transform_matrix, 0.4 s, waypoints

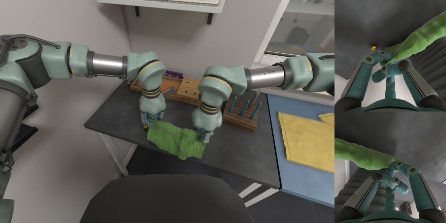R 408 -131 99, -1 0 -100, -47 -88 0, 14, tips 0 28 101, 9 3 146, -6 2 145. L 475 45 101, 0 0 -100, -41 -91 0, 14, tips 0 -28 102, 6 -1 145, -9 -5 147. Base. Head -1 47. Camera 106 -2 565, 68 -1 -74, -1 -100 0
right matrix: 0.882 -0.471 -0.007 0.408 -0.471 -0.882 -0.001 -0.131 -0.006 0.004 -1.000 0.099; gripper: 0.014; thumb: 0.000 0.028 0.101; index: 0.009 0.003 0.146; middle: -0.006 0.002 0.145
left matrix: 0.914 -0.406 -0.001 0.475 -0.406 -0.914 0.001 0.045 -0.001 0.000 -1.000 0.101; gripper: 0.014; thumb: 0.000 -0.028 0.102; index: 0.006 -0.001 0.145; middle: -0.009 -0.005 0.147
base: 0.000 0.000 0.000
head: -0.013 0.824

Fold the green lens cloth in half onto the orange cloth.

right matrix: 0.874 -0.486 -0.015 0.448 -0.486 -0.874 0.005 -0.141 -0.015 0.003 -1.000 0.069; gripper: 0.000; thumb: 0.000 0.028 0.103; index: 0.004 0.002 0.144; middle: -0.003 0.002 0.144
left matrix: 0.910 -0.413 -0.020 0.515 -0.413 -0.911 0.008 0.034 -0.022 0.001 -1.000 0.071; gripper: 0.000; thumb: 0.000 -0.028 0.101; index: 0.004 -0.003 0.145; middle: -0.004 -0.003 0.145
